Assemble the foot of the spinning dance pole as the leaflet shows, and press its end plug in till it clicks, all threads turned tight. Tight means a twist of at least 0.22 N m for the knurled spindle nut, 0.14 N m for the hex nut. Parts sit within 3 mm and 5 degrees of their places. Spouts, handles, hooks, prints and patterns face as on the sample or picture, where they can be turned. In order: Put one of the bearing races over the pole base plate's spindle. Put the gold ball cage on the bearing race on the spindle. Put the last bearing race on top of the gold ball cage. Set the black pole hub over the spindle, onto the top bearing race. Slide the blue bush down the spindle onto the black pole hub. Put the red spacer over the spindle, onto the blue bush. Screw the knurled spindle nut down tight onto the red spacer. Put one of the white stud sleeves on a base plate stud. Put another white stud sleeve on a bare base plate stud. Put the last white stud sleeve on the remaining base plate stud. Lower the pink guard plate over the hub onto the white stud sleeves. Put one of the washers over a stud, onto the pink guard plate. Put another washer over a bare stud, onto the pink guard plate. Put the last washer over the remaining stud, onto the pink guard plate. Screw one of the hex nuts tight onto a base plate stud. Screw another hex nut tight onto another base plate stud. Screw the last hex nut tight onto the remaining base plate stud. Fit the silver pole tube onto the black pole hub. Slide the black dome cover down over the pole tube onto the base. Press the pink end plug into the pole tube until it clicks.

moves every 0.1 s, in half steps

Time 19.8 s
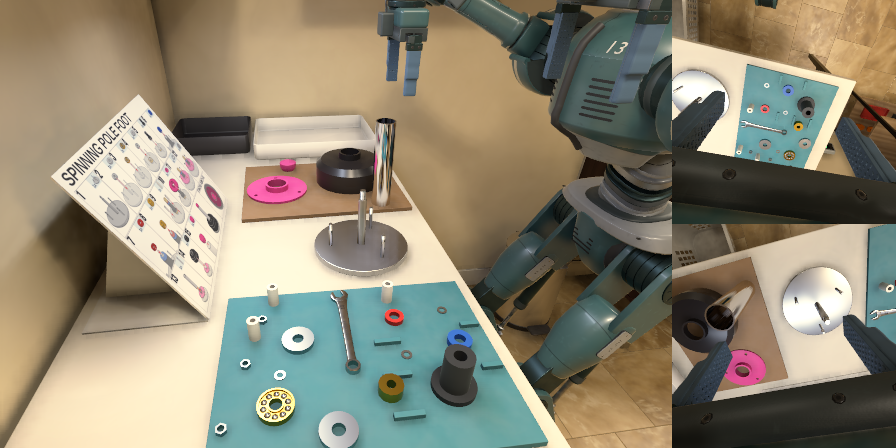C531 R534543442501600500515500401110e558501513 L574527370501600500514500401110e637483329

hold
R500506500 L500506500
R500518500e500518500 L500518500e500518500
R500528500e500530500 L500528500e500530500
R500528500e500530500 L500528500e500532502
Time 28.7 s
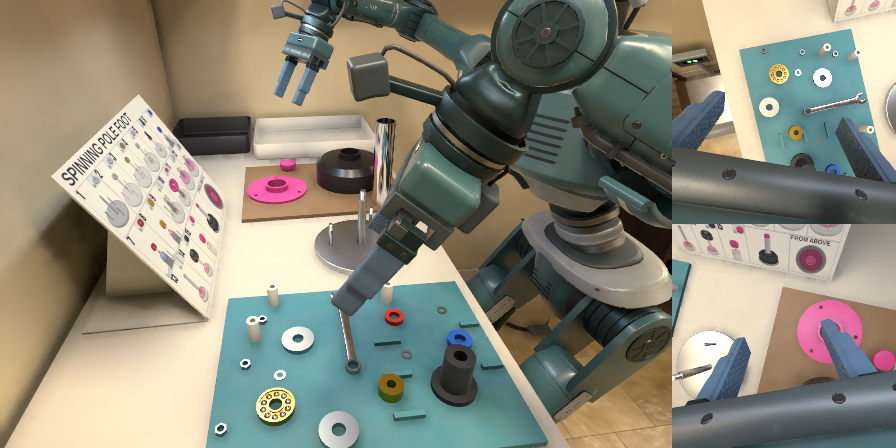C531 R478555465459587471443500582071e553522534 L510555322452587515530500596110e593538277

L504498503
hold
hold
hold
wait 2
E500503
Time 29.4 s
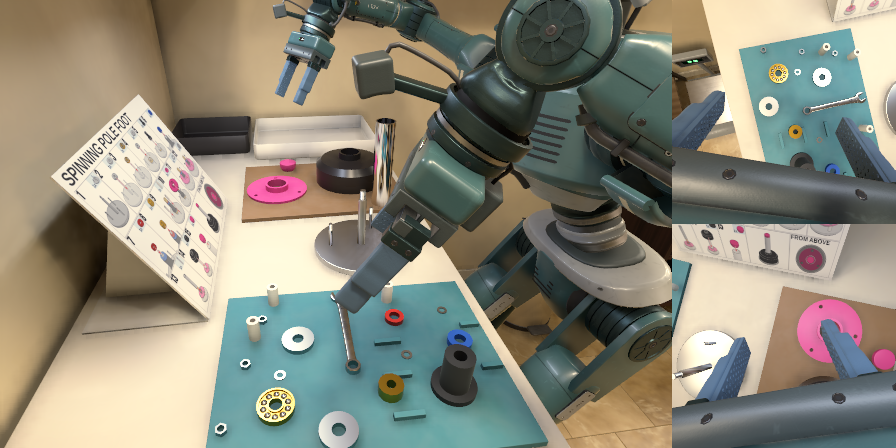C531 R478554466459586471443500582071e553522534 L511554322452586515530500596110e594538277

E500507
hold
hold
hold
hold
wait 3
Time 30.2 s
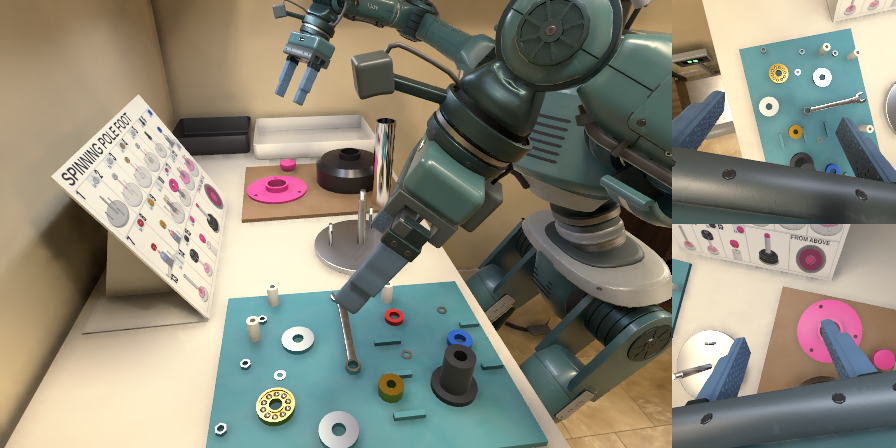C531 R478554466459586471443500582071e553522534 L511554322452586515530500596110e594538277

L498522500500500500460
L494546499500502500460
L490576498502504500460
L488594498502504500465
L488606498
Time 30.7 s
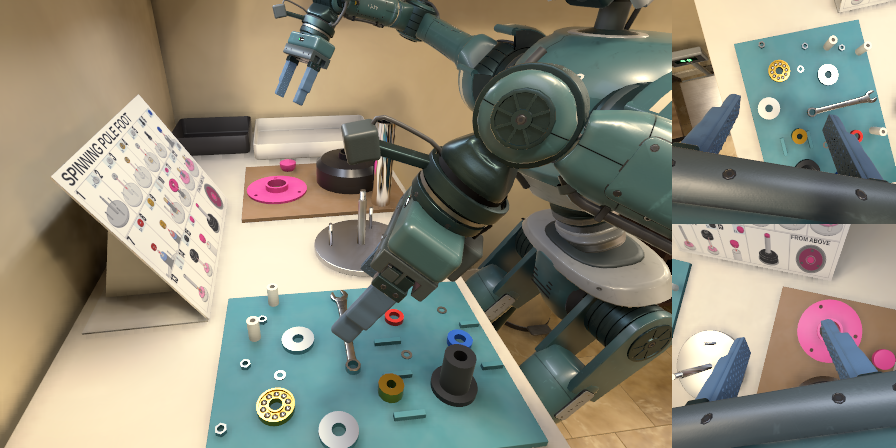C531 R478554466459586471443500582071e553522534 L509569322452586516531500595078e597541276

L486606498500504500500
L486606496500504500500
L486606496500504500500
L486604498500504500500
L488600498500504500500
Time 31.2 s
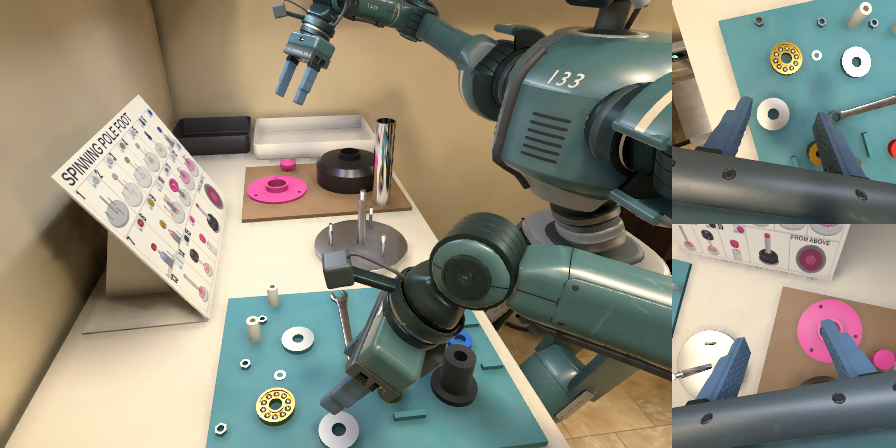C531 R478554466459586471443500582071e553522534 L505596321453587518535500594061e597546276

L490580498
L492556499
L496528499
hold
hold
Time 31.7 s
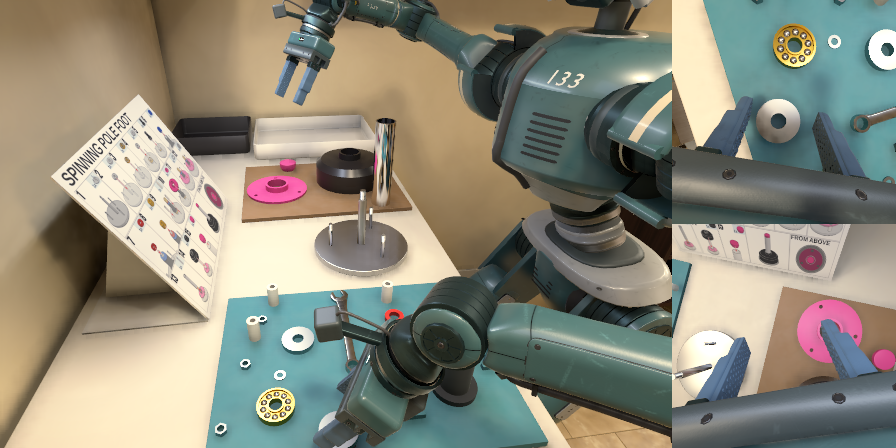C531 R478554466459586471443500582071e553522534 L504609321453587518536500593061e595550277

hold
hold
hold
L500514498e498496500
L501526496
L501528496
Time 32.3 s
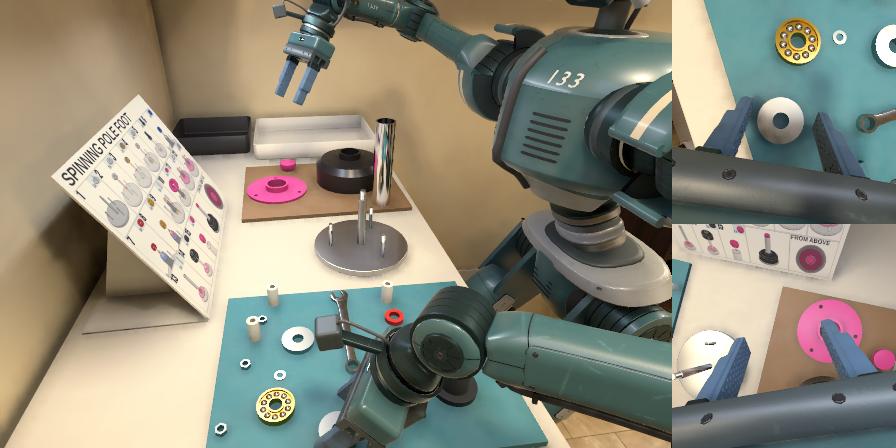C531 R478554466459586471443500582071e553522534 L504612320453587518536500593061e595550277

L502522498
L502512500
L500504500
hold
L500500500500502500460
L500500500500502500460
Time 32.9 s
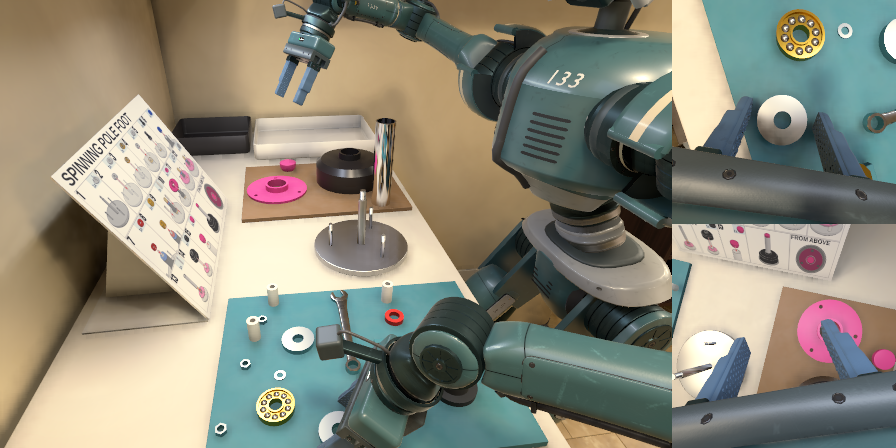C531 R478554466459586471443500582071e553522534 L504615320453587518536500593058e594550277

L500500500500500500460
L500500500500498500460
L500500500500500500490
L500500500500500500490
L500500500500500500490
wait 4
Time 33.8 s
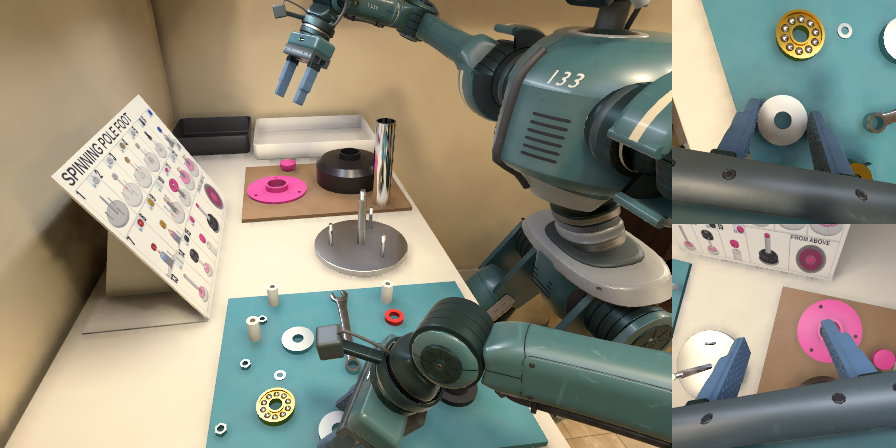C531 R478554466459586471443500582071e553522534 L504615320453587518536500593047e594550277

L501478504
L503456517
L505448547
L509454582
L510458601
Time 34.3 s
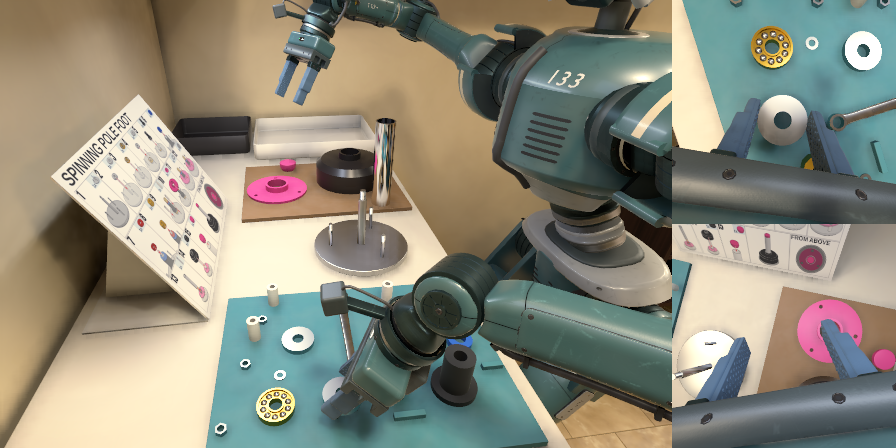C531 R478554466459586471443500582071e553522534 L505606329453587518536500593047e592550278

L512462605
L513464607e428510523
L511464607e418508530
L512464605e413506537
L512466605e407506548
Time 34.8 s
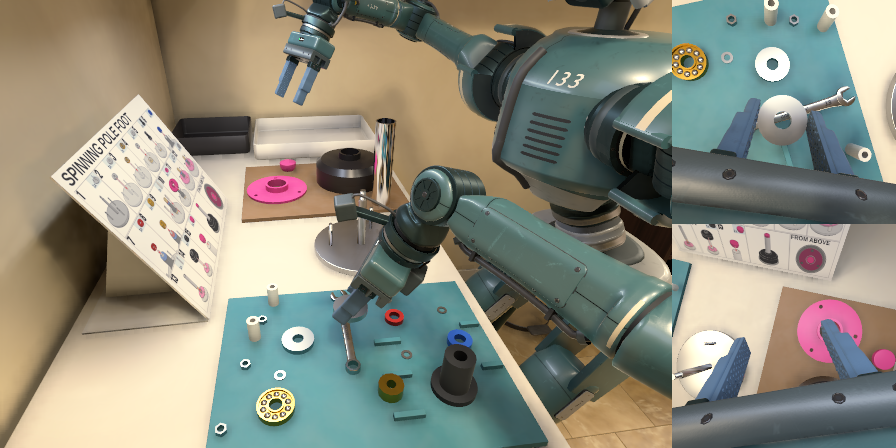C531 R478554466459587471443500582071e553522534 L508596357453587518536500593047e573553284

L513466607e404504556
L513466607e402500567
L514466605
L512464605
L512464605
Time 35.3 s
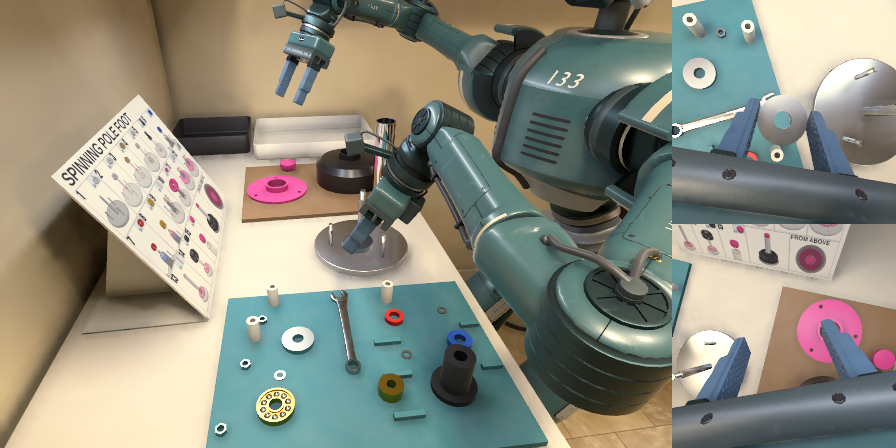C531 R478554466459587471443500582071e553522534 L511587385454587518536500593047e548552302

L513466607
L513466607
L513466607
L512468605
L513476597
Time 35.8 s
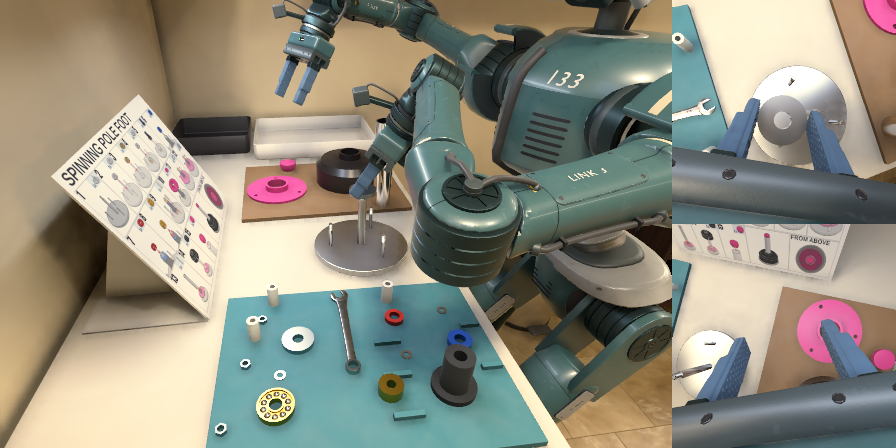C531 R478554466459587471443500582071e553522534 L514579412454587518536500593047e532547330

L509502568
L505526535
L500526510
hold
hold
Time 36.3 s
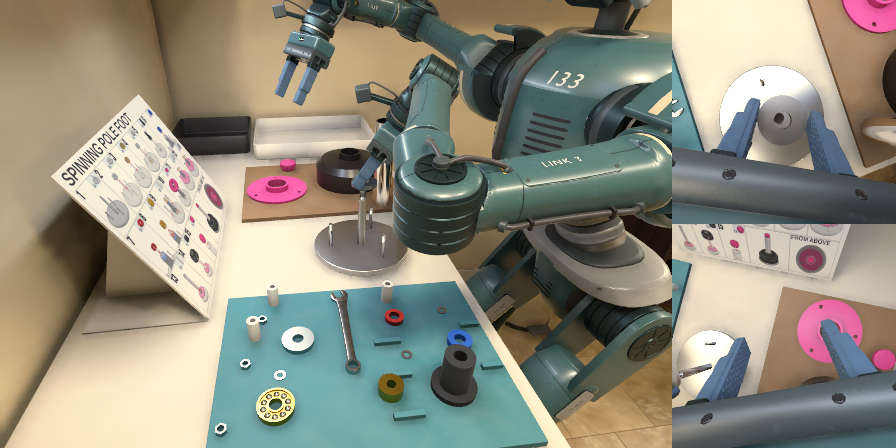C531 R478554466459586471443500582071e553522534 L515581422454587518536500593047e529548340

L500500500
hold
L500496498
L501492496
L499492496
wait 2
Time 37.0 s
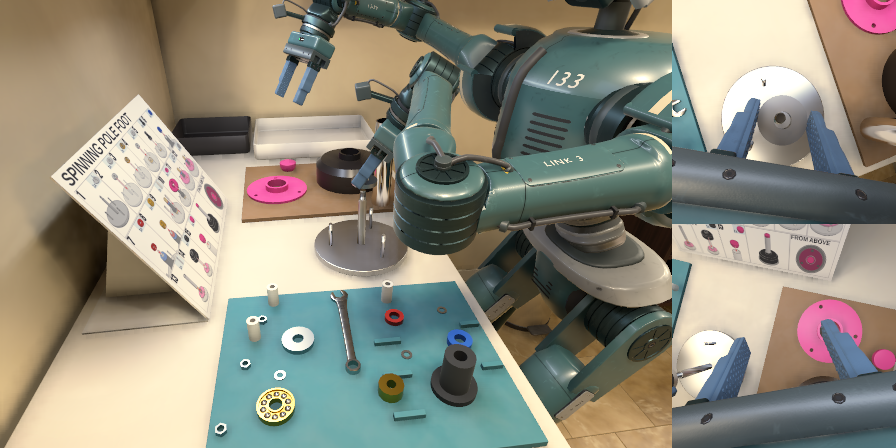C531 R478554466459586471443500582071e553522534 L515580421454587518536500593047e529548339

hold
L500512500
L498526500
L498532500
L498532500
L500540502
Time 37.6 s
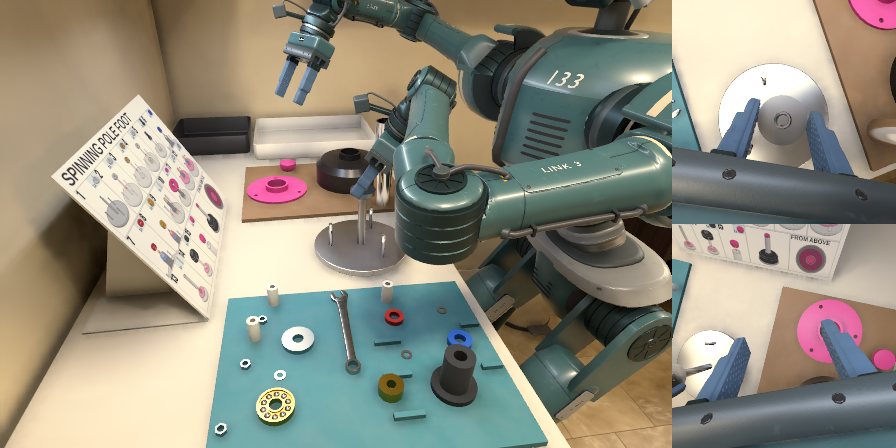C531 R478554466459586471443500582071e553522534 L515586421454587518536500593047e530551339

L500554502
L500562500
L500562500
L500560500e507524495
L500560500
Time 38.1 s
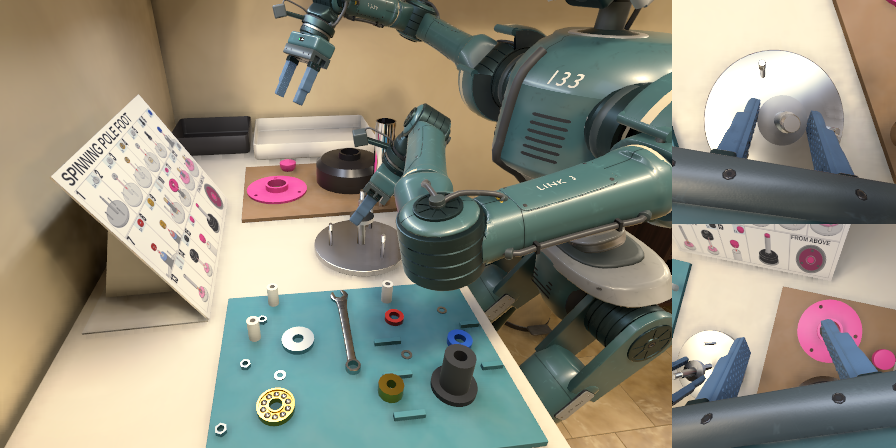C531 R478554466459586471443500582071e553522534 L515602422454587518536500593047e531558338

L498558500
L500552500
L500538500
L500524500
L500512500
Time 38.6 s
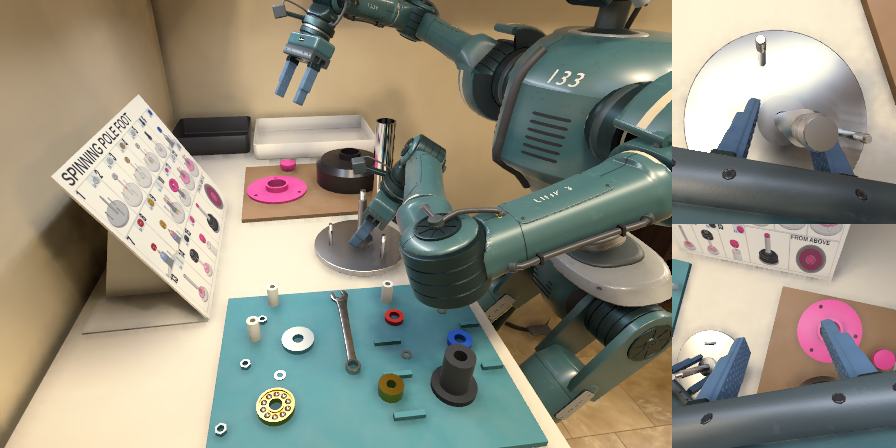C531 R478554466459586471443500582071e553522534 L515613421454587518536500593047e533564337

hold
hold
hold
L500498500500500500510
hold
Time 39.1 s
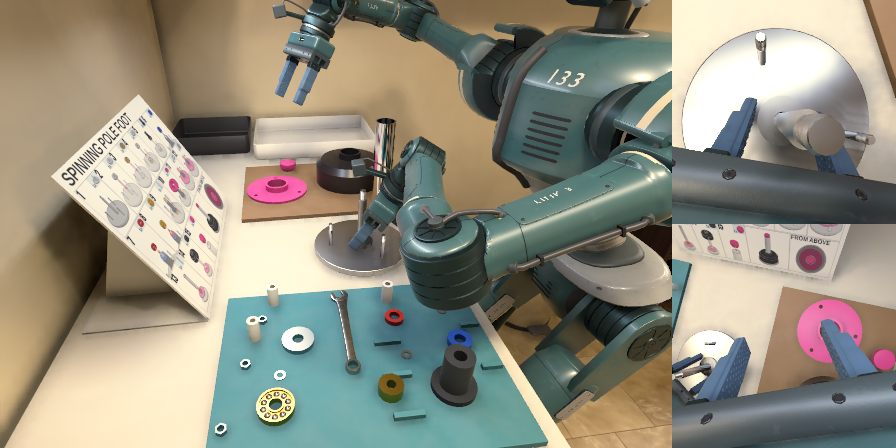C531 R478554466459586471443500582071e553522534 L515614421454587518536500593056e533564337

L500500500
hold
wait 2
L506490499
L515472494
L524450479
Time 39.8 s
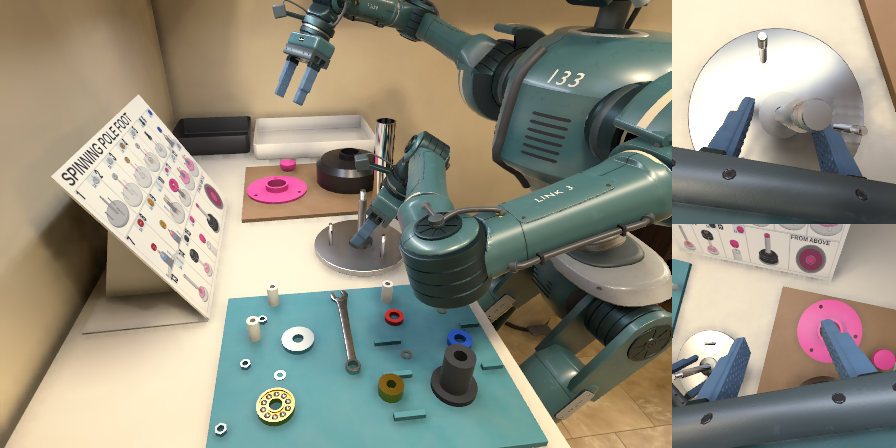C531 R478554466459586471443500582071e553522534 L517610421454587518536500593057e533563337

L528432462
L518434440500500502505
L497456417
L475484403e537476396
L461502401
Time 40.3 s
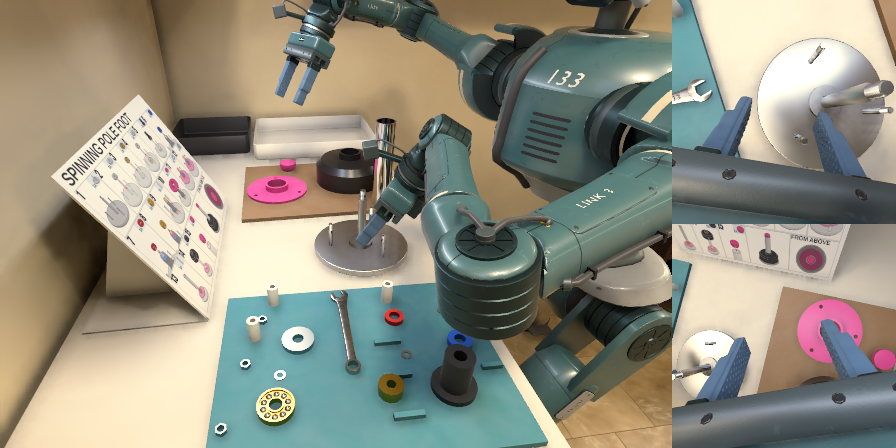C531 R478555466459586471443500582071e553522534 L517599401453586518536500593062e537556320

L457510402
L455514404
L455514402
L455514402
L455514402
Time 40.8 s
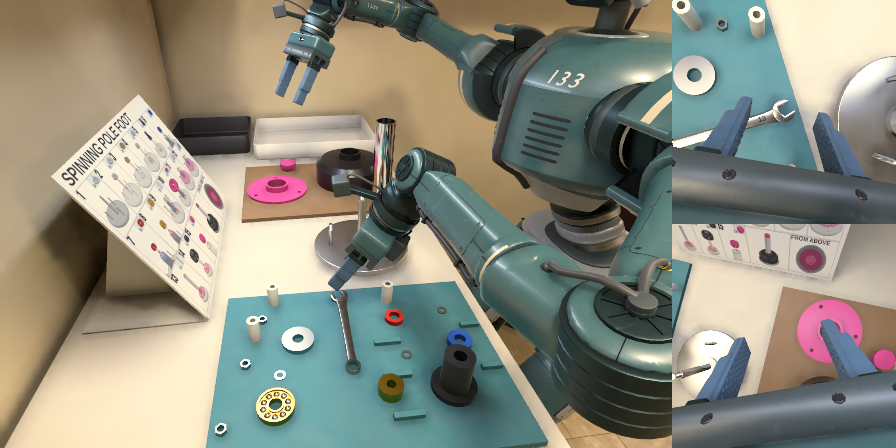C531 R478554466459586471443500582071e553522534 L505602376453586518536500593062e554554297

L455514402e563484445
L455514402
L455512402
L455514404
L455514404
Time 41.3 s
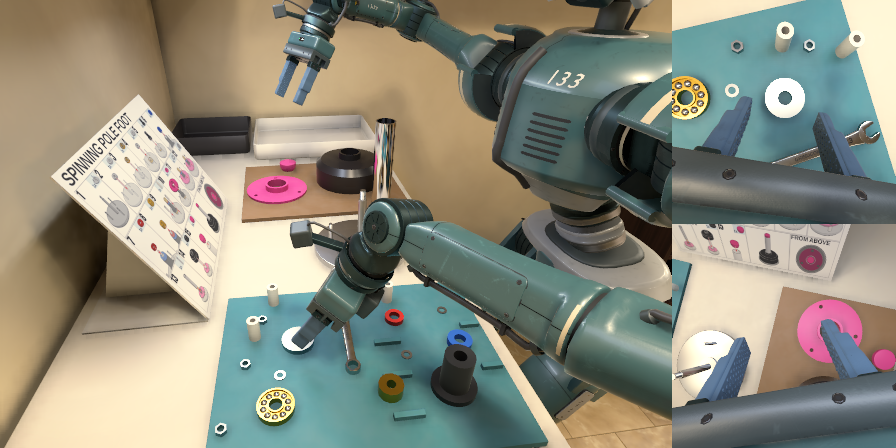C531 R478554466459586471443500582071e553522534 L494606350453586518536500593062e568551286

L457514404
L457512404
L463512417498500498500
L472508437
L484506463500500500500
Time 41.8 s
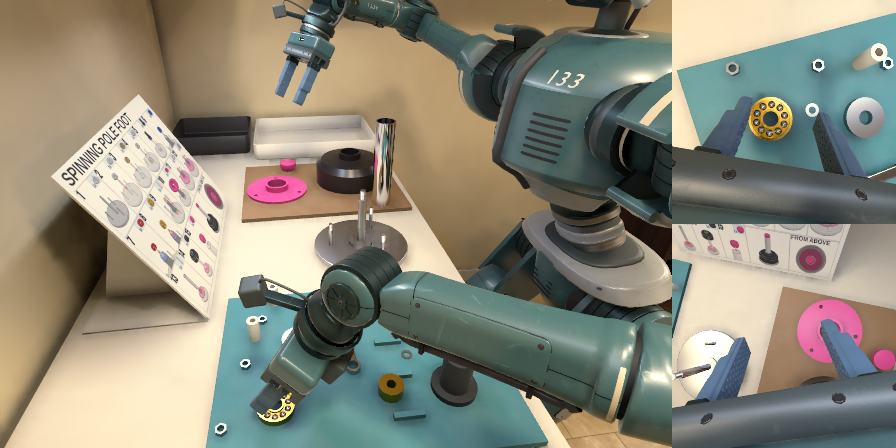C531 R478554466459586471443500582071e553522534 L485608331454587518536500593062e574551283

L493502483
hold
hold
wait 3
L500500502
hold
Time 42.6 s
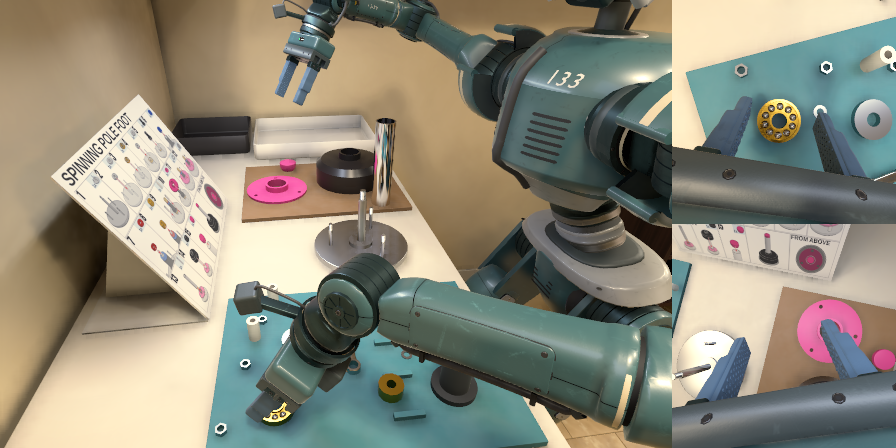C531 R478554466459586471443500582071e553522534 L484609328453586518536500593062e574551283

hold
hold
L502516498e500500500
L503530496e500502500
L503532496
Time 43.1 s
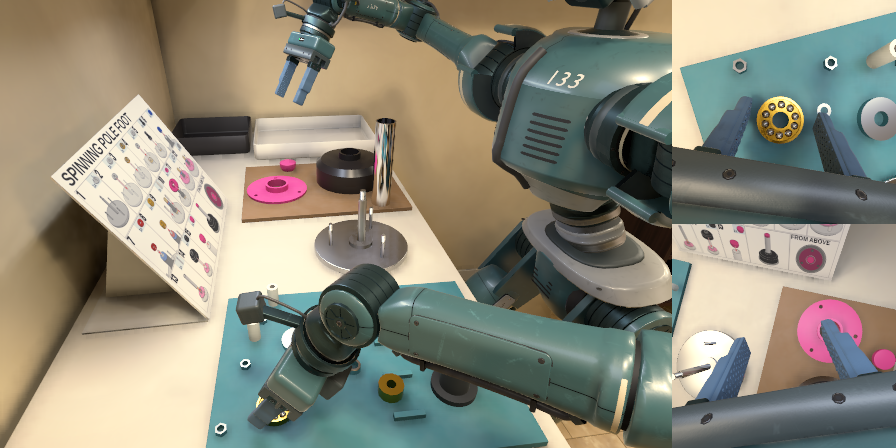C531 R478555466459586471443500582071e553522534 L484613328453586518536500593062e574551283

L502522498
L502512500
hold
hold
L500500500500500500460
L500500500500500500460
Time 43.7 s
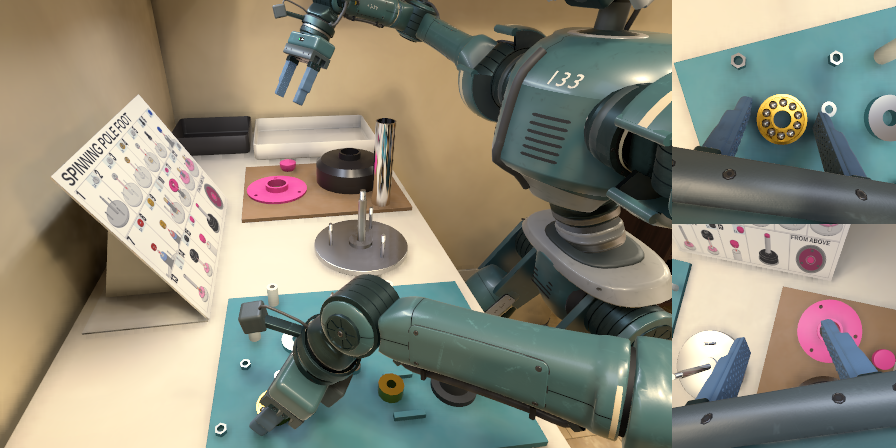C531 R478554466459586471443500582071e553522534 L485615328453586518536500593059e574552283

L500500500500500500460
L500500500500500500460
L500500500500500500490
L500500500500500500490
L500500500500500500490
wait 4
L501480504
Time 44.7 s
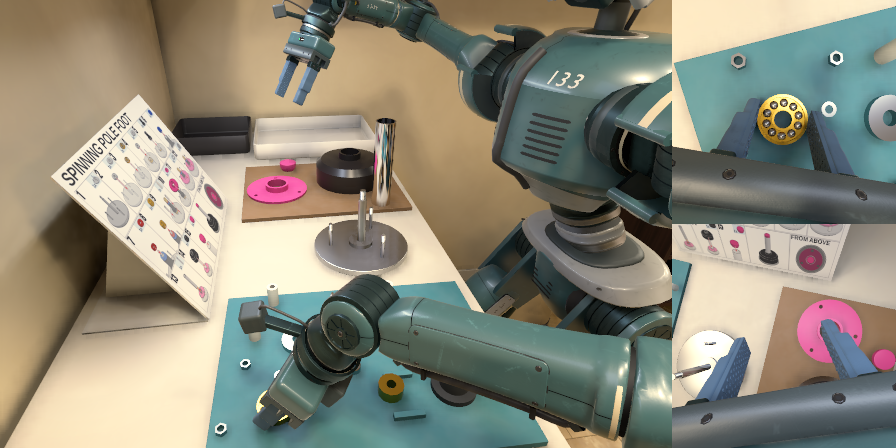C531 R478554466459586471443500582071e553522534 L485615328453587518536500593047e574552283

L504460515
L513448545
L525452573
L530458592
L531462596
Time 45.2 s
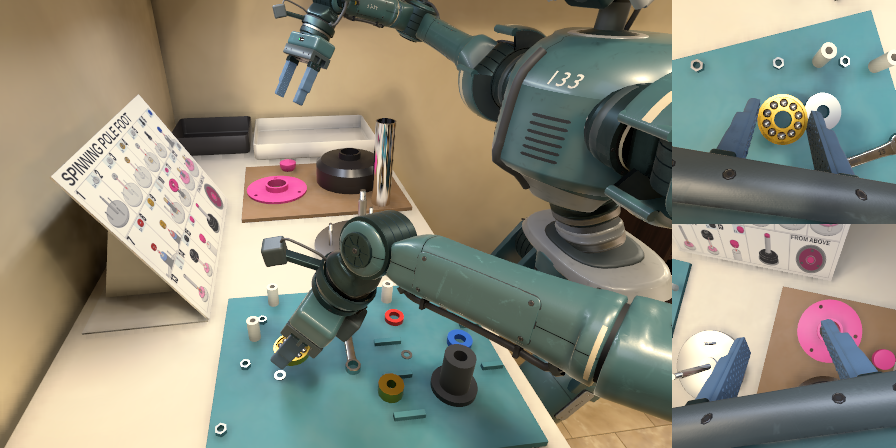C531 R478554466459586471443500582071e553522534 L490603344453587518536500593047e571550284

L533466598
L533464596e451488529
L533464598
L533466596
L535466599
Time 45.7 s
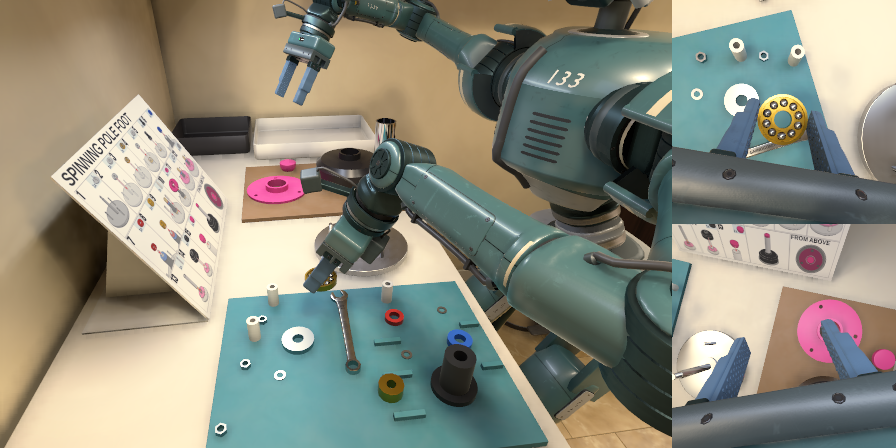C531 R478555466459587471443500582071e553522534 L498594369453587518536500593047e559548292

L533464596
L533464598e433482564
L533466598
L533466598
L533466596
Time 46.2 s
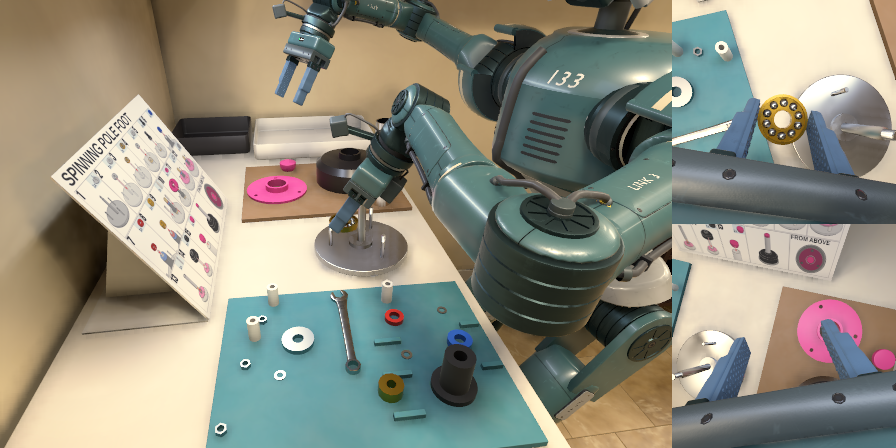C531 R478555466459587471443500582071e553522534 L506585395453587518536500593047e542544309

L533466596
L533466598
L531470596
L530480590
L521504562
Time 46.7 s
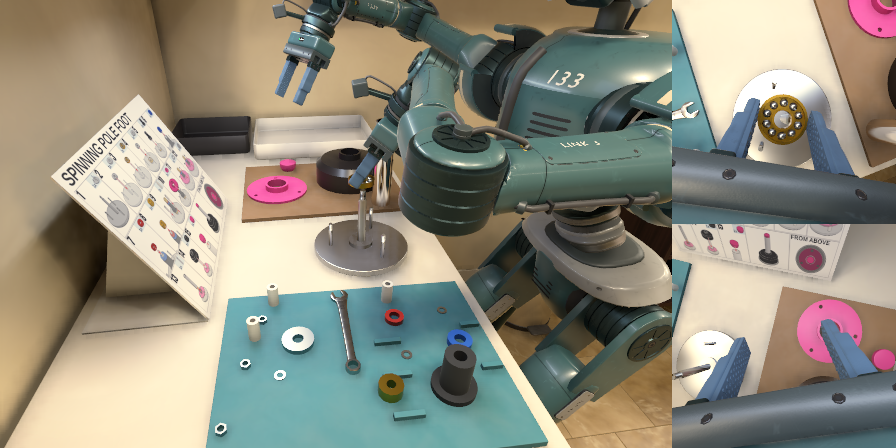C531 R478554466459586471443500582071e553522534 L514578419453587518536500593047e530539334

L511524532e493502531
L503524509e498506510
hold
hold
hold
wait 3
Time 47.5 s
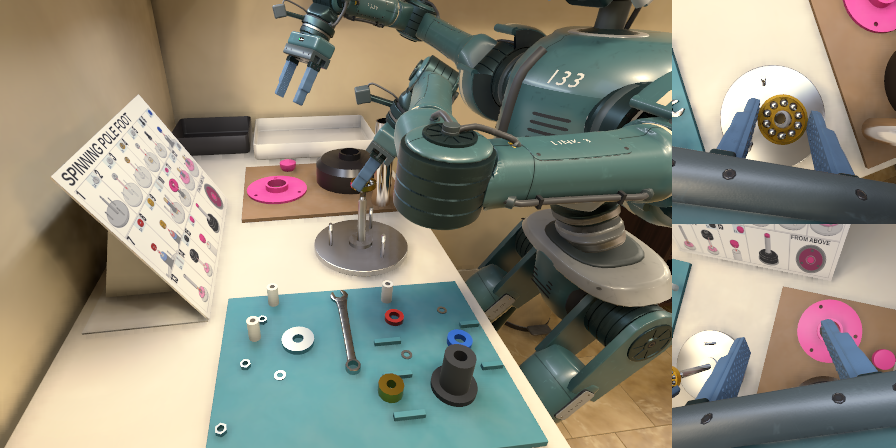C531 R478554466459586471443500582071e553522534 L515582422453587518536500593047e529540339

L498500498
hold
hold
hold
L502510500
L502522500
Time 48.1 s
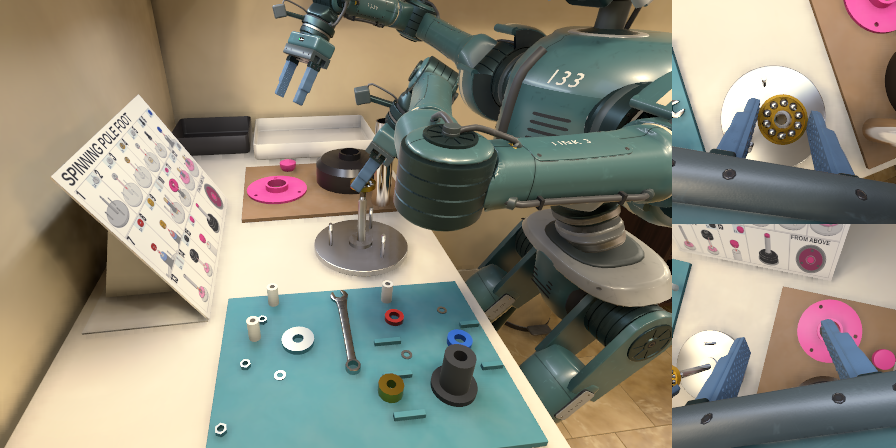C531 R478554466459586471443500582071e553522534 L515582421453587518536500593047e529540338

L502536500
L500544500
L500556500
L498562500
L500566500
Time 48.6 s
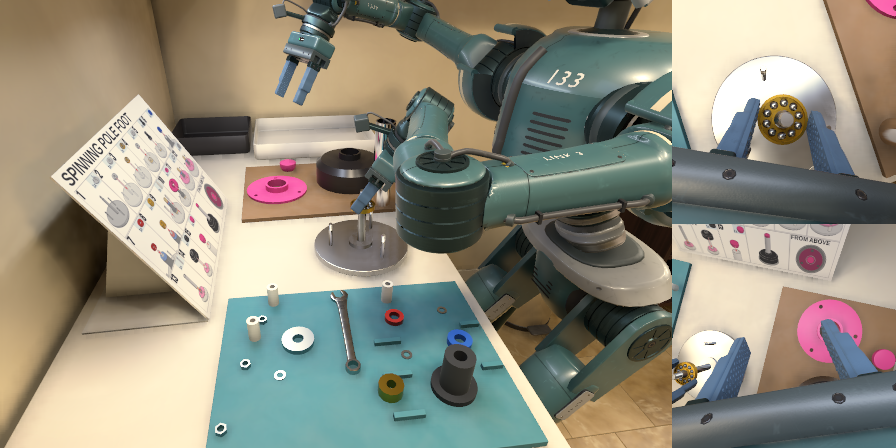C531 R478554466459586471443500582071e553522534 L515595421453587518536500593047e530547338

L500564500
L500562500
L500556500
L500542500
L500526500
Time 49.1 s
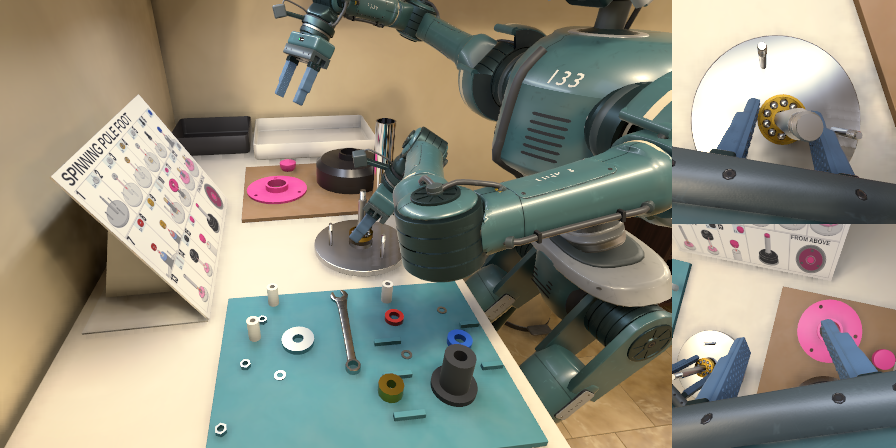C531 R478554466459586471443500582071e553522534 L515610421453587518536500593047e531556338

L500512500
hold
hold
L500500500500500500510
L500500500500500500509
